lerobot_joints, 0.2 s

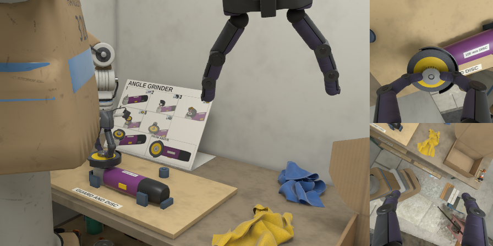R joints 114 42 -74 143 -84 17 -135, 306 -178 1235, 27 24 -93, 87 -48 13, 126, tips 0 -74 146, 0 74 147. L joints 9 81 -47 90 -52 -9 -163, 207 563 889, 0 1 -100, 27 -96 -1, 30, tips 0 23 130, 0 -23 130. Torso joints 667. Base. Camera 53 -583 1316, 33 91 -27, 94 -33 4
{"right_j1.pos": 113.9, "right_j2.pos": 41.8, "right_j3.pos": -74.3, "right_j4.pos": 143.3, "right_j5.pos": -83.6, "right_j6.pos": 16.8, "right_j7.pos": -134.9, "right_grip.pos": 100, "right_thumb_x.pos": 0.0, "right_thumb_y.pos": -74.4, "right_thumb_z.pos": 146.1, "right_index_x.pos": 0.0, "right_index_y.pos": 73.7, "right_index_z.pos": 146.7, "left_j1.pos": 8.9, "left_j2.pos": 81.3, "left_j3.pos": -46.8, "left_j4.pos": 90.1, "left_j5.pos": -52.2, "left_j6.pos": -9.0, "left_j7.pos": -162.8, "left_grip.pos": 24, "left_thumb_x.pos": 0.0, "left_thumb_y.pos": 23.4, "left_thumb_z.pos": 129.8, "left_index_x.pos": 0.0, "left_index_y.pos": -23.3, "left_index_z.pos": 130.1, "t1.pos": 666.7, "forward.pos": 0.0, "left.pos": 0.0, "turn_left.pos": 0.0}

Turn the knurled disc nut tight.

{"right_j1.pos": 113.9, "right_j2.pos": 41.7, "right_j3.pos": -74.3, "right_j4.pos": 143.2, "right_j5.pos": -83.7, "right_j6.pos": 16.8, "right_j7.pos": -134.9, "right_grip.pos": 100, "right_thumb_x.pos": 0.0, "right_thumb_y.pos": -74.4, "right_thumb_z.pos": 146.1, "right_index_x.pos": 0.0, "right_index_y.pos": 73.6, "right_index_z.pos": 146.8, "left_j1.pos": 7.9, "left_j2.pos": 81.7, "left_j3.pos": -46.2, "left_j4.pos": 90.2, "left_j5.pos": -51.4, "left_j6.pos": -8.4, "left_j7.pos": -154.8, "left_grip.pos": 22, "left_thumb_x.pos": 0.0, "left_thumb_y.pos": 23.4, "left_thumb_z.pos": 129.8, "left_index_x.pos": 0.0, "left_index_y.pos": -22.9, "left_index_z.pos": 130.2, "t1.pos": 666.7, "forward.pos": 0.0, "left.pos": 0.0, "turn_left.pos": 0.0}
